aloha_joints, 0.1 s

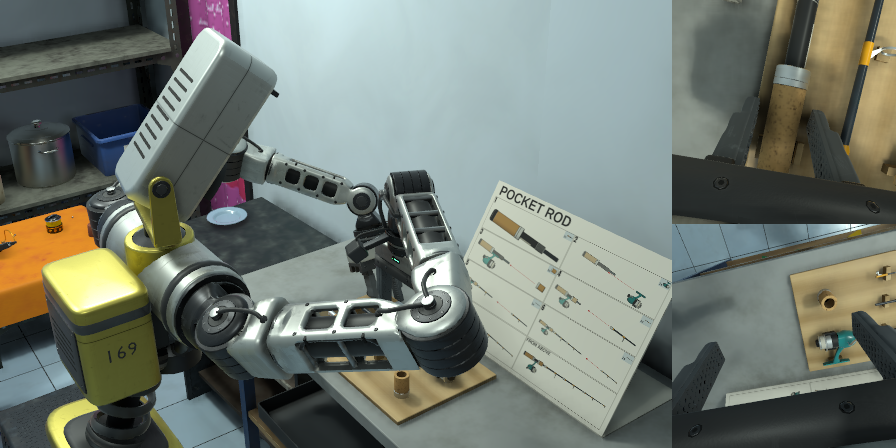R joints 122 60 -98 123 -66 97 -116, 337 -223 218, 0 0 -100, 0 100 0, 110. L joints 93 29 -110 77 116 -57 128, 523 81 27, -1 -39 -92, -100 1 0, 42. Torso joints 342. Base. Camera -353 -1099 936, 48 75 -45, 83 -55 -3
[1.622, 0.502, -1.917, 1.342, 2.019, -1.000, 2.238, 0.38, 2.123, 1.044, -1.716, 2.147, -1.157, 1.700, -2.031, 1.00, 0.342, 0.000, 0.000, 0.000]

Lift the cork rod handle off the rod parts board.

[1.622, 0.502, -1.917, 1.341, 2.019, -1.000, 2.238, 0.02, 2.123, 1.044, -1.716, 2.146, -1.157, 1.700, -2.032, 1.00, 0.342, 0.000, 0.000, 0.000]
